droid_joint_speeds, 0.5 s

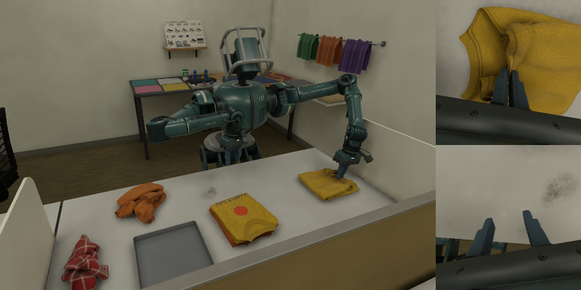R joints 95 49 -83 139 100 -95 70, 286 -153 121, 0 -1 -100, 35 -94 1, 45. L joints 125 52 -147 100 -62 56 28, 453 301 37, -1 -17 -99, 0 -99 17, 4. Torso joints 257. Base. Camera 1192 -552 706, -83 31 -46, 34 94 0

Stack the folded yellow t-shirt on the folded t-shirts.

[0.00, 0.00, 0.00, 0.00, -0.01, 0.00, 0.00, 0.59, 0.03, 0.07, 0.16, 0.03, -0.12, 0.22, 0.12, 0.67, 0.001, 0.000, 0.000, 0.000]
